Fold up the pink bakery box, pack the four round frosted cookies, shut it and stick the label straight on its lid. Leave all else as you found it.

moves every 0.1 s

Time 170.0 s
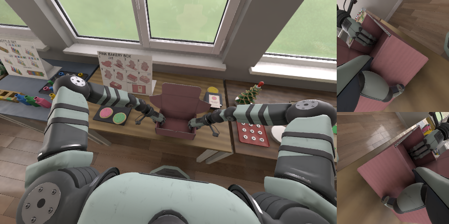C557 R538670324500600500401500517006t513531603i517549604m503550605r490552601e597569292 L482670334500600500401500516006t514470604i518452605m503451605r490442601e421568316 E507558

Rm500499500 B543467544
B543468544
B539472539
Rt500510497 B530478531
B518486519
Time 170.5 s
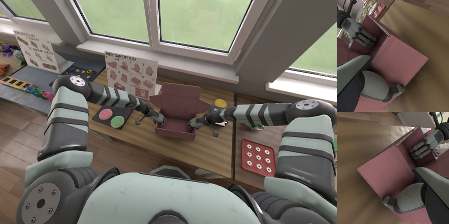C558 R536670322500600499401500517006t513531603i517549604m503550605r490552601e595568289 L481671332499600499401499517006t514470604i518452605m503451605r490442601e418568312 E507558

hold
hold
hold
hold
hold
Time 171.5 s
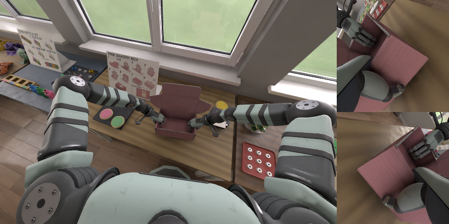C558 R537670323500600500401500517006t513531604i517549604m503550605r490552601e596568290 L481670333500600499401500517006t514470604i518452605m503451605r490442601e419568314 E507558

R498498500 L502498499
hold
Re500503499 Lm500501500e499503499
Re502504498 Le497504498
Re502505497 Le497505498
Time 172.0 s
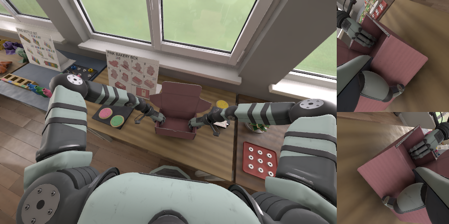C558 R537668323500600500401500517006t513531603i517549604m503550605r490552601e597567290 L481668332499600500401500517006t514470604i518452605m503451605r490442601e418566313 E507558

Re502505497 Le497504498
R498498499e502506496 Lm500501499e497506497
Re502506496 Le497506497
Re502507496 Le497506497
Re501506496 L502498498e498506497
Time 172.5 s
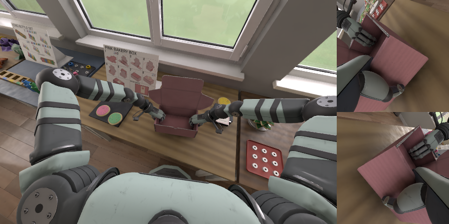C558 R537658323500600500401500517006t513531603i517549604m503550605r490552601e599560287 L481658333500600500401500517006t514470604i518452605m503451605r490442601e416559311 E507558

Le500505498
R498499499
Rm500499500e499503500 Le500503500
hold
hold
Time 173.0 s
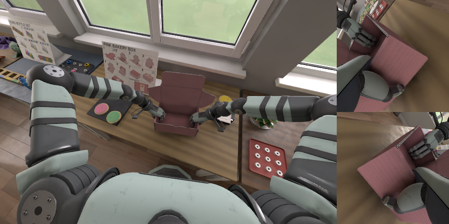C558 R537653323500600500401500517006t513531603i517549604m503550605r490552601e599556286 L481653333500600499401500517006t514470604i518452604m503451605r490442601e415556310 E507558

hold
hold
R500500502500502500500 L505501505500502499500
R502501504500504500500 L508502511500504499500
R505502507501506501500 L512502517501506500500t500490497i500502499
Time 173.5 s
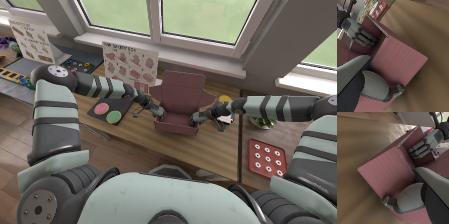C558 R538653324500600499402501520006t513531603i517549604m503550605r490552601e600557286 L483654335500600499402500519006t514470604i518452604m503451604r490442601e417557312 E507558

R507503509501507501500 L516503522501507500500
R508505510500508500500 L518504524500508499500
R508506510500508500500 L517504524500508499500
R505509508501506501500 L513508518501507499500
R502512505501504501500t501511496 L509512510501505499500
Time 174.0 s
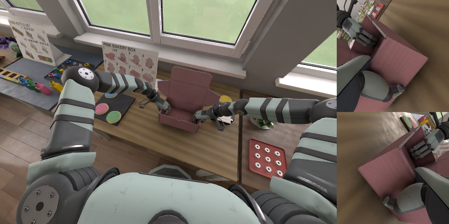C558 R542657329500600500405500532006t513531603i517549604m503550605r490552601e601560285 L489657347500600500405500532006t513471604i518452604m503451604r490442601e430562316 E507558

R499510502 L505512503
R497507500t501508498i500499500 L503509500t501492498i500501500
R497504500t500503499m501500500 L502505499t500497499
Rt500499500i500501500m500501500 Lt500500499i500499500m500499500
Rr500501500 L502500498500500500500t500500499r500499500
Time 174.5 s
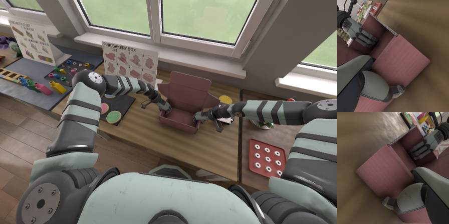C558 R543661329500600500406500534008t513529604i517549604m503550605r490552601e600563286 L490661349501600500406500534008t513473604i518452604m503452604r490442601e433566318 E507558

Ri500502500m499502500r500502500 Lt500500499i500498500m500498500r500498500
Rt500500499i500502500m500502500 Lt500499500i500498500m500498500
Rt500498499i500503500m500504500r500504500 Lt500501500i500496500m500496500r500496500
Rt500494500i500507500m500508500r500506500 Lt500505500i500493500m500493500r500494500
Rt500492501i500506501 Lt500506500i500493501m500493501
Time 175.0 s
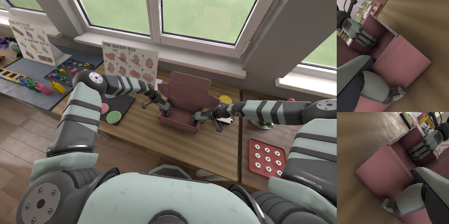C558 R542661330500600500406500534016t513525603i518553604m503555605r490556601e600563286 L491661349501600500406500534016t513476604i518447604m503447604r490438601e433566318 E507558

Rt500494501m500504500 Li500495501r500498501
Rt500497501i500502501r500501501 Lt500502501i500497501
Ri500501500 Lm500499500r500502500
Lm500499500r500502500
Lt500499500r500503500
Lr500503500
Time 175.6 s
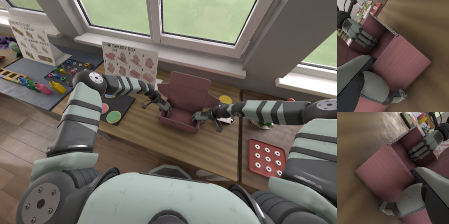C558 R542661330500600500406500534026t512520605i518558605m503559605r489559602e600563286 L491661348500600500406500534026t513480605i518442605m503441605r490438602e433566318 E507558

Lr500503500
hold
L499499499
L498499499
hold
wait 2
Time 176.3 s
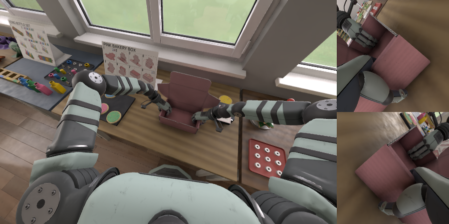C558 R542661330500600500406500534026t512520605i518558605m503559605r489559602e600563286 L490661349500600500406500534026t513480605i518442605m503441605r490440602e433566317 E507558

R499481499 L500482498
R499463499 L501464498
R499456498 L500456498
R499457498e505478488 L499457498
R499458499 L500457499
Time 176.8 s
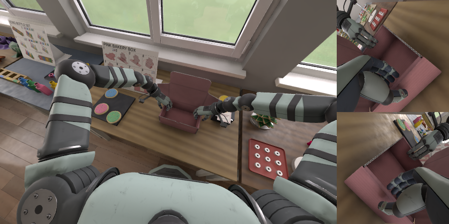C558 R542644330500600500406499534026t512520605i518558605m503559605r489559602e603552281 L491645348501600501406500534026t513480605i518442605m503441605r490440602e430554315 E507558

R499461500 L501461499
R499475499 L500476498
Le497500499
L499499500
hold
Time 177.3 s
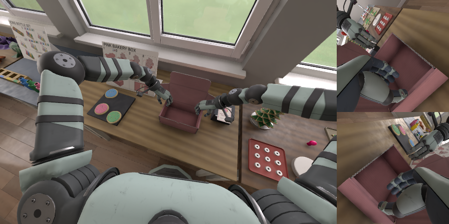C558 R542634330500600500406500534026t512520605i518558605m503559605r489559602e603547277 L491634348500600500406500533026t513480605i518442605m503441605r490440602e427548313 E507558

L500499499
hold
L500499498
L500499498
hold
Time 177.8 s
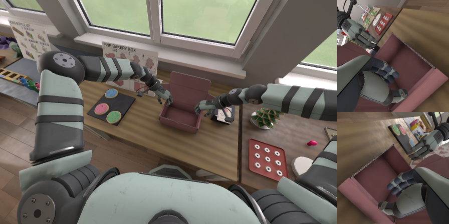C558 R542634330500600500406500534026t512520605i518558605m503559605r489559602e603547277 L491634348500600500406500534026t513480605i518442605m503441605r490440602e427548313 E507558

hold
R507499497500502500500 L479500497499494499500t500501500i500498500m500499500
R514499494500504500500 L458501496499488499500t500505500i500495500m500495500r500496500
R516499491501504500500 L449501494499485499500t500508500i500492500m500492500r500492500
R516499491501504500500 L449501494498485499500t500510500i500490500m500490500r500490500
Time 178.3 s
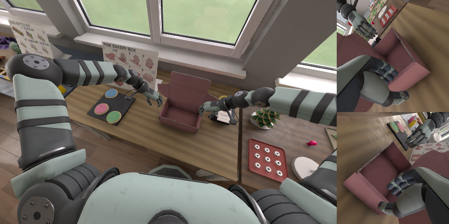C558 R548634327499600501408499538026t512520605i518558605m503559605r489559602e607547273 L474635347502600499401502517037t513485605i518436606m503435605r490435602e415547308 E507558

R518500492500504501500 L450502495498485499500t500511500i500489500m500489500r500489500
R518500492500504501500 L451502496498485499500t500512500i500489500m500489500r500489500
R518500492500504500500 L451501495498486500500t500512500i500489500m500489500r500489500e466506476
R517499493500504500500 L451501495498486500500t500512500i500489500m500489500r500489500
R517499492500504500500 L451501495499485499500t500511499i500489499m500489500r500491500
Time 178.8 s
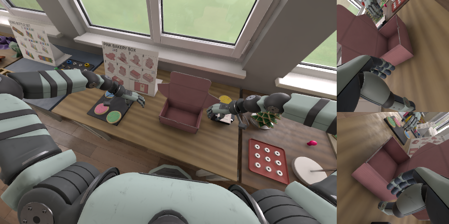C558 R558634324498600501411498546026t512520605i518558605m503559605r489559602e613548264 L447635345504600496401503488073t513504605i518417606m503418605r490418602e395549294 E507558

R517500492500504500500 L451501495499485499500t500511497i500490497m500489499r500489499
R517500492500505501500 L451502495498486500500t500510496i500490496m500489497r500489497
R517500492500505501500 L451501496498486500500t500512494i500489494m500489495r500489495
R518500492500504500500 L451501495498486499500i500491495m500491495r500491495
R518499492500504500500 L452504495498486499500t500506497
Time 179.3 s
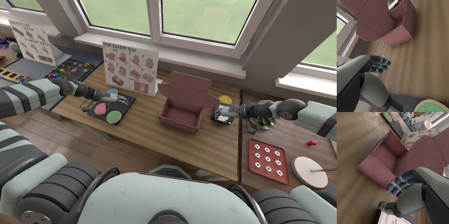C558 R567634320498600501415497553026t512520605i518558605m503559605r489559602e618551255 L420636342507600494408504462081t513519599i518402599m503402600r490402597e382553279 E507558

R517499492501504500500e508510483 L458513496499487500500
R517500493501504500500 L467523496499489500500t500501499
R514500494500503500500 L483526497
R510500496500502500500 L496524498
R506500497 L501514500
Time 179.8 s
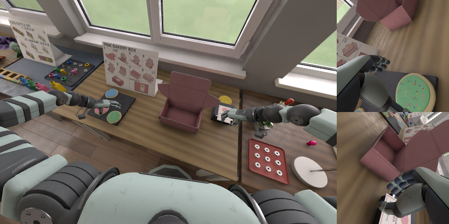C558 R574634318497600502418497557026t512520605i518558605m503559605r489559602e622556247 L409647341508600494413504451081t513520598i518401598m503401599r490400597e379560276 E507558

hold
hold
hold
hold
hold
R501499500
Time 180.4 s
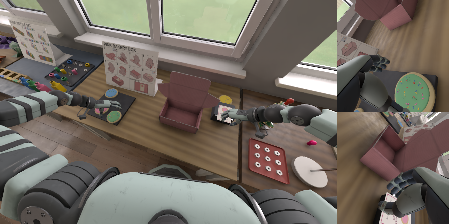C558 R574634318498600502418497557026t512520605i518558605m503559605r489559602e622556247 L409649341508600494413504451081t513520598i518401598m503401599r490400596e379560277 E507558

L500499500
R501499499
hold
hold
hold
L499510499500499501500
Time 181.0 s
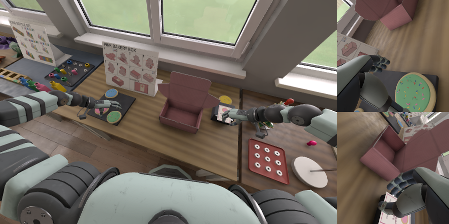C558 R575634318498600502418497557026t512520605i518558605m503559605r489559602e622556247 L409649342508600494413504451081t513520598i518401598m503401599r490400596e379560277 E507558

L498521499
L498526499
L499525499
L500520499
L500514499
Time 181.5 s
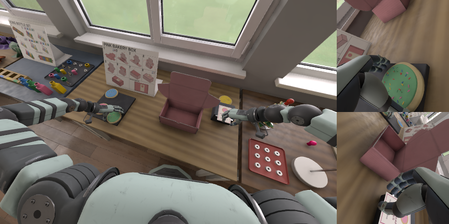C558 R575634318498600502418497557026t512520605i518558605m503559605r489559602e622556246 L408662341507600494413503450081t513520598i518401598m503401599r490400596e381565282 E507558

L500507499
hold
hold
hold
L499500498499499500500
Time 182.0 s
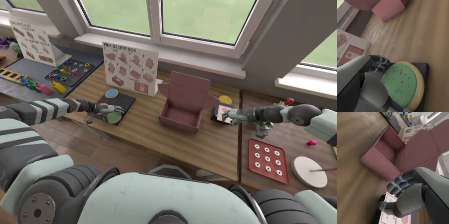C558 R575634318498600502418497557026t512520605i518558605m503559605r489559602e621556247 L408662342507600494413503450081t513521597i518401598m504401599r490400596e382566284 E507558

L500497498499499501500m500499501
L500497498
hold
Lm500501500
hold
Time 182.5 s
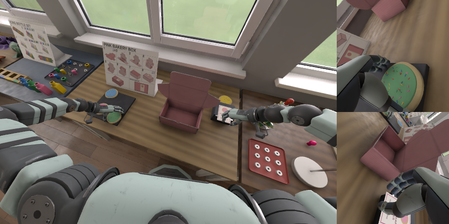C558 R575634318498600502418497557026t512520605i518558605m503559605r489559602e622556247 L408661341506600493414502449081t513520598i518401598m503401600r490400596e381565283 E507558

Lt500497502i500503502m500505503r500503502
Lt500496503i500505503m500505503r500505503
Li500505503m500505503r500505503
Lt500497501i500505503m500507503r500505503
Li500505503m500507503r500504503
Lt500497501i500505503m500507503r500505502
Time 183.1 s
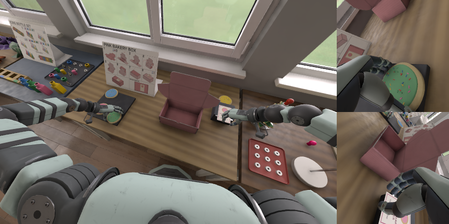C558 R575634318498600502418497557026t512520605i518558605m503559605r489559602e622556247 L408661342506600494414502450081t513516600i518408603m504404603r490407601e381565282 E507558

Lt500497502i500506502m500508502r500506501
Lt500497502i500506502r500506501
Lt500496502i500501500r500505500
L499501498499500501500t500499500i500498500r500505500
Lm500505501r500505500
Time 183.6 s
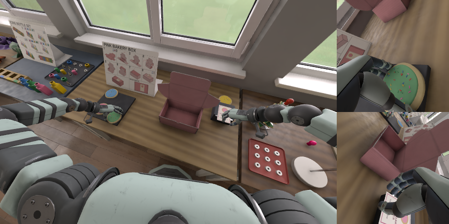C558 R575634318498600502418497557026t512520605i518558605m503559605r489559602e621556247 L408661342506600494414502450081t513516601i518412605m504408604r490416602e381565282 E507558

L499502498r500505500
Li500499500r499500500
Li500498499
Lt500495502i500501500m500501500r500496500
Lt500491503i499504501m500503501
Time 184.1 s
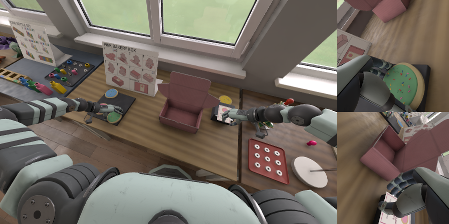C558 R575634318498600502418497557026t512520605i518558605m503559605r489559602e622556247 L408661342506600494414503450081t513514601i518412605m504407604r489415602e381565282 E507558

Lt500487503i499505501m500504501
Lt500488503m500505501
Lt500488503i500507502m500507502r500502501
Lt500490503
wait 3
L498501498
hold
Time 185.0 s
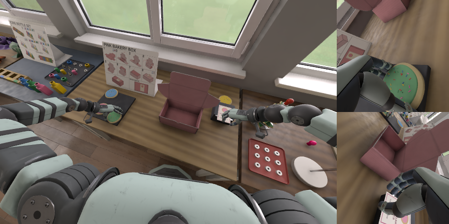C558 R575634318498600502418497557026t512520605i518558605m503559605r489559602e621556247 L408660342506600494414502450081t513514602i518413605m504410605r489416603e381565282 E507558

L499499498e499503499
L499497498e499500498
L500494499t500488503m500502501e499498498
L500492500e499497498
L501493500e501497501
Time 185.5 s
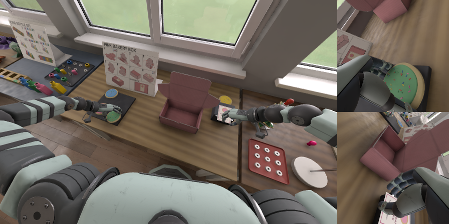C558 R575634318498600502418497557026t512520605i518558605m503559605r489559602e622556246 L408659341506600493414502450081t512513602i518413605m504411606r489416603e381565281 E507558

hold
hold
hold
L500491499
L499483498
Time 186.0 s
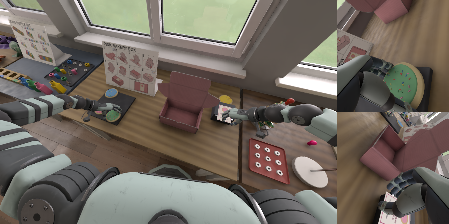C558 R575634318498600502418497557026t512520605i518558605m503559605r489559602e622556246 L408656341506600493414502450081t512513602i518413605m504411606r489416603e381563280 E507558

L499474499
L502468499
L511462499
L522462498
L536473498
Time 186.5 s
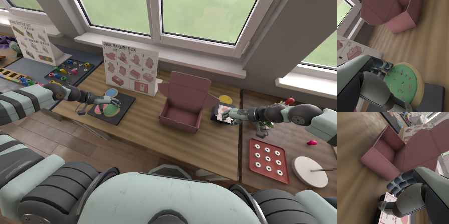C558 R575634318498600502418497557026t512520605i518558605m503559605r489559602e622556247 L415638342506600494414502449081t512513602i518413605m504411606r489416603e379557274 E507558

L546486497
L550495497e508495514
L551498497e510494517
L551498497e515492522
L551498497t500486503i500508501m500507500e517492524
